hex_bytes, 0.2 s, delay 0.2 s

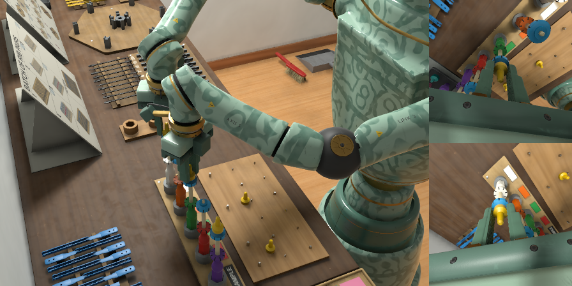R -108 734 878, 0 100 0, 100 0 -8, 21. L -51 735 740, 0 100 0, 57 0 82, 21. Base. Camera 1706, 0 66 75, 100 0 0

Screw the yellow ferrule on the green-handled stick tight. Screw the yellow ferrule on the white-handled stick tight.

800800800800800800B587FB7FD80A7FA7F87F2B5A800800800
